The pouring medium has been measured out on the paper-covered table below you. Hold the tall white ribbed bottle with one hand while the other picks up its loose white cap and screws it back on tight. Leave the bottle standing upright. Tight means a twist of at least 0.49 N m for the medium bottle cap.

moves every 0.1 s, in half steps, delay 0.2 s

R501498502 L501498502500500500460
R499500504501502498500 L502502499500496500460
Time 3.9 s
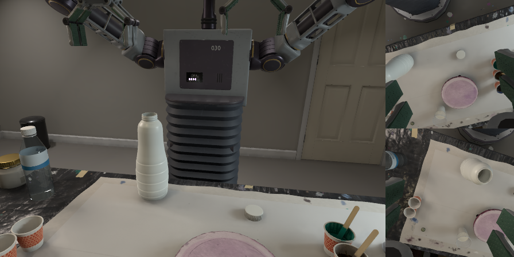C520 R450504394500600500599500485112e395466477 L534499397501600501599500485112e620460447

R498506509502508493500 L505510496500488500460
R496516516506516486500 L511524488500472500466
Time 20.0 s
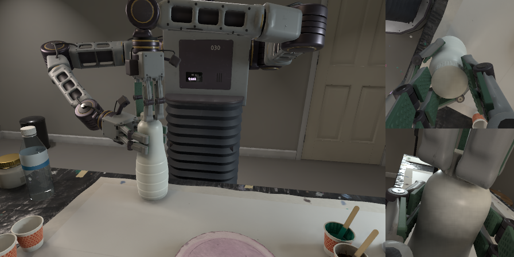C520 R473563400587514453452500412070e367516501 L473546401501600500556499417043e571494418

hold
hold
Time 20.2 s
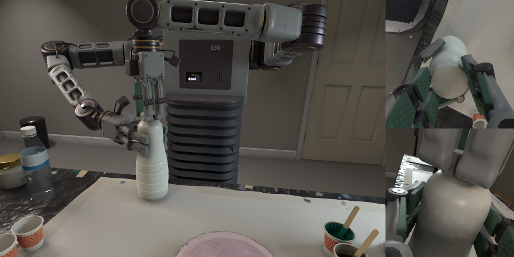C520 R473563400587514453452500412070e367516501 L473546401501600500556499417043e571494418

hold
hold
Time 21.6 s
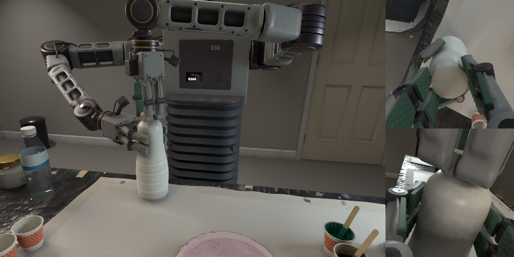C520 R473562399588514454454501411070e367516501 L473546400501600500557499418043e571494418

L503496503
R499496504498500501528 L503490503499500502515
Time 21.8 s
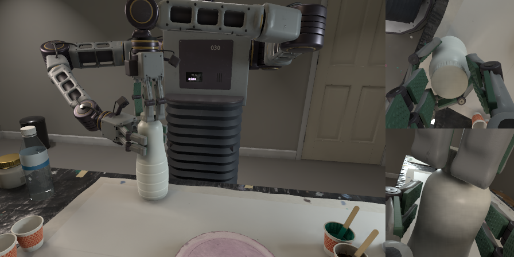C520 R473563399588514455454501411084e367516500 L473546400501600500557499418057e571494418

R488494510 L503482503499504502500
R472490519 L505464503500506500520
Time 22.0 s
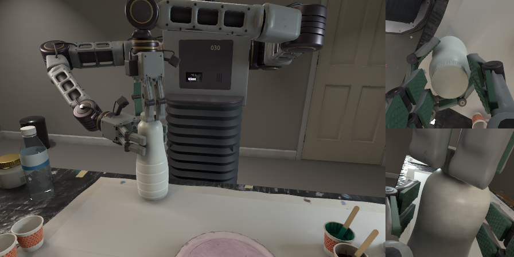C520 R473563399588514455454501411087e367516500 L473546400501600500557499417059e571494418

R452482529 L507440502500504500500
R438474535 L510422499500500500532
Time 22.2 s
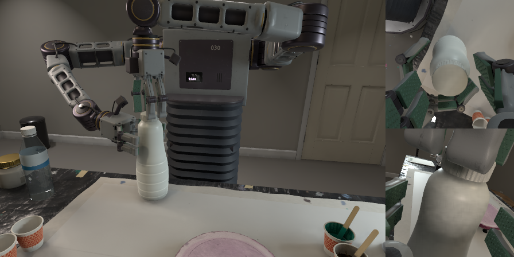C520 R472562400588514455454500411112e367516502 L473544400500600500555500417074e571494418

R434470538 L517418495500500500500
R441464534 L520422492
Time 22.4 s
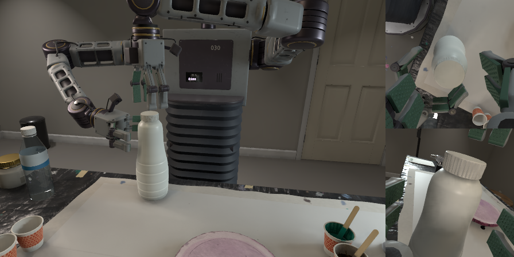C520 R465561404588514454454500411112e365515507 L473537400500600500554500416087e571491419

R450462529 L524432491
R463466522 L526448488
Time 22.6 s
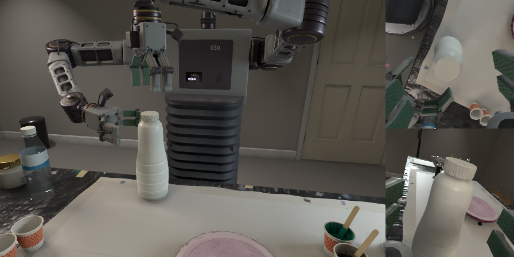C520 R458558408588514454454500411112e364515516 L475528400500600500554500416112e572488420

R477474515 L520466492
R488482508 L513480496
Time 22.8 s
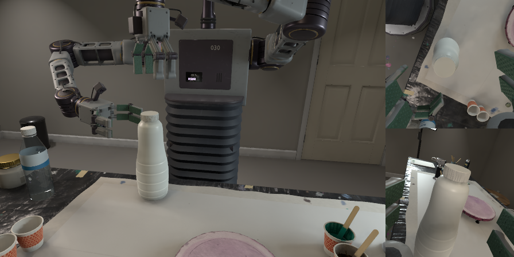C520 R453554411588514454454500411112e364515523 L477522398500600500554500416112e573485420

hold
L502496501
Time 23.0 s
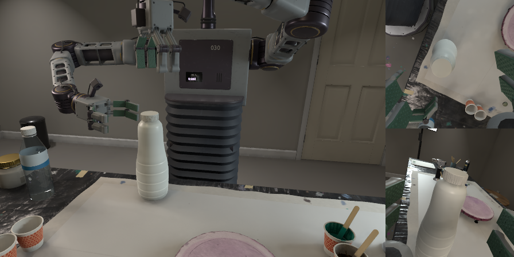C520 R451552412588514454454500411112e364515527 L479519397500600500554500416112e574484421

hold
hold
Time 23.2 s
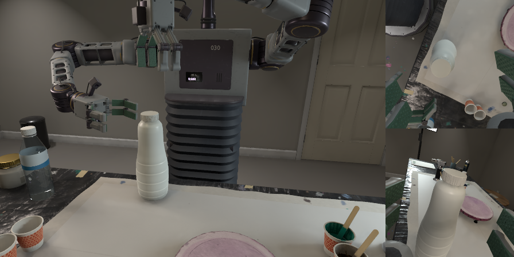C520 R450552412588514454454500411112e364515528 L479518397500600500554500416112e574484421

R503496503
hold
hold
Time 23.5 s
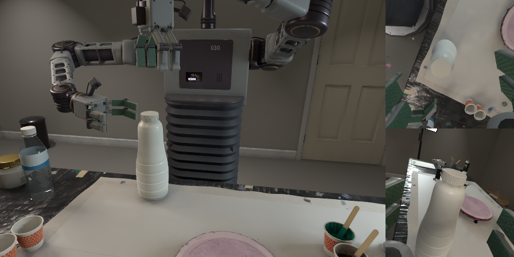C520 R450552412588514455454500411112e364515528 L479518397501600500554500416112e574484421

hold
hold
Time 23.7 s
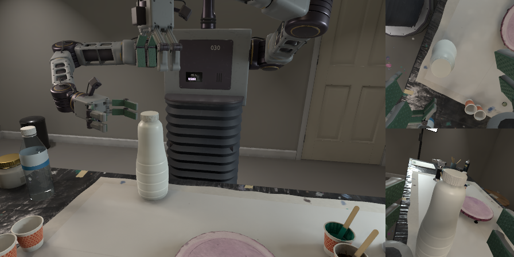C520 R451551412588514455454500411112e364515528 L479518397501600500554500416112e574484421

hold
hold
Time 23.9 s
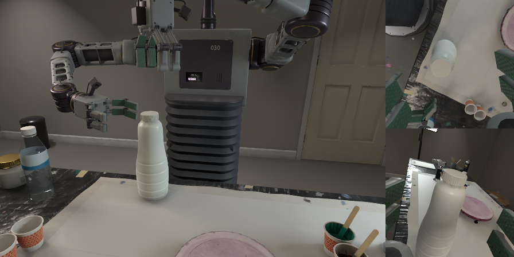C520 R451551412588514455454500411112e364515528 L479518397501600500554500416112e574484421

hold
hold
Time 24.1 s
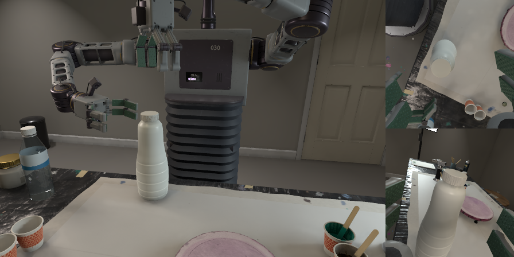C520 R451551412588514455454500411112e364515528 L479518397501600500554500416112e574484421

hold
hold
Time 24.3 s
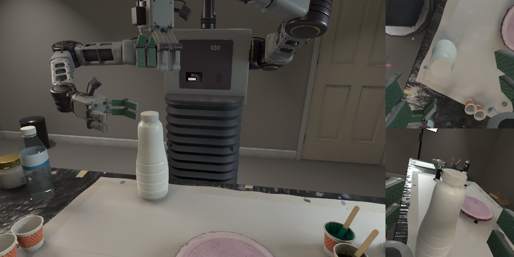C520 R451551412588514455454500411112e364515528 L479518397501600500554500416112e574484421

done
